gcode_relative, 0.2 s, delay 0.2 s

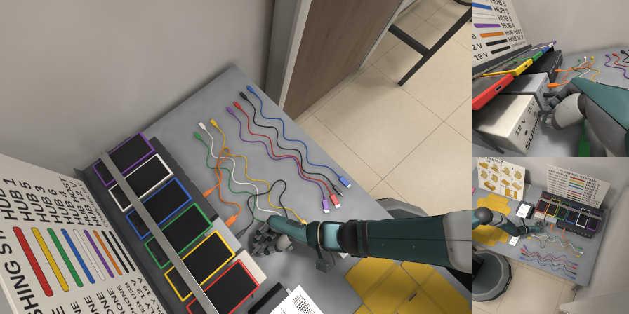R 490 506 38, 0 82 -58, 100 -4 -6, 1, tips 15 35 125, 16 57 126, 7 45 64. Base. Camera 524 511 719, 27 -16 -95, -63 -78 -5

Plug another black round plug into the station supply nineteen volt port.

G91 G1 X-0.3 Y0.4 Z0.8 A0.1 B0.1 C0.3 S0.0
M100 (thumb) 0.8 3.0 -0.9
M100 (index) 1.1 -2.3 -0.4
M100 (middle) 0.0 0.1 -1.0
